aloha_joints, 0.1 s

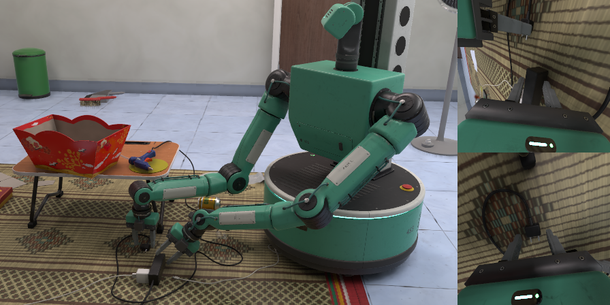R joints 25 10 11 70 2 -98 -52, 603 -416 38, -4 -3 -100, -62 79 0, 53. L joints 47 -12 -86 50 22 -35 129, 610 -276 52, 49 -50 -71, -50 51 -70, 41. Torso joints 13. Camera 1391 914 968, -63 -69 -35, -75 67 1
[0.827, -0.217, -1.504, 0.869, 0.384, -0.604, 2.244, 0.37, 0.430, 0.173, 0.185, 1.218, 0.037, -1.707, -0.903, 0.48, 0.013]

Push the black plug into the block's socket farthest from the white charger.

[0.824, -0.241, -1.504, 0.813, 0.393, -0.573, 2.228, 0.34, 0.415, 0.179, 0.187, 1.193, 0.040, -1.676, -0.908, 0.48, 0.013]
